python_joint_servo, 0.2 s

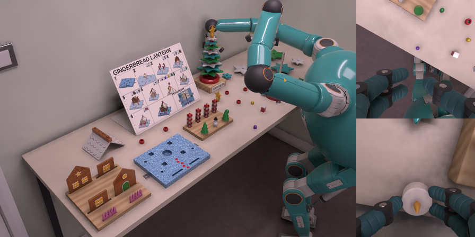R joints 116 60 -81 54 98 -89 -58, 672 -307 43, 0 1 -100, 20 98 1, 30, tips 0 -24 145, 12 23 146, -12 23 146. L joints 139 69 -50 115 -48 115 3, 342 147 306, 0 0 -100, 0 -100 0, 17, tips 0 17 145, 12 -17 147, -12 -17 147. Torso joints 330. Base. Camera 253 1427 937, 27 -77 -58, -94 -33 0
right.servo_j([2.031, 1.041, -1.411, 0.951, 1.715, -1.547, -1.004])
right.gripper.move(0.030)
right.move_thumb(0.000, -0.024, 0.145)
right.move_index(0.012, 0.023, 0.146)
right.move_middle(-0.012, 0.023, 0.146)
left.servo_j([2.419, 1.201, -0.870, 2.008, -0.837, 2.010, 0.045])
left.gripper.move(0.017)
left.move_thumb(0.000, 0.017, 0.145)
left.move_index(0.012, -0.017, 0.147)
left.move_middle(-0.012, -0.017, 0.147)
torso.move(0.330)
base.move(0.000, 0.000, 0.000)

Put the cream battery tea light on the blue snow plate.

right.servo_j([2.107, 1.109, -1.435, 1.040, 1.752, -1.601, -0.965])
right.gripper.move(0.015)
right.move_thumb(0.000, -0.014, 0.142)
right.move_index(0.012, 0.016, 0.144)
right.move_middle(-0.012, 0.016, 0.144)
left.servo_j([2.420, 1.201, -0.870, 2.008, -0.836, 2.010, 0.047])
left.move_thumb(0.000, 0.018, 0.146)
left.move_index(0.012, -0.017, 0.146)
left.move_middle(-0.012, -0.017, 0.146)
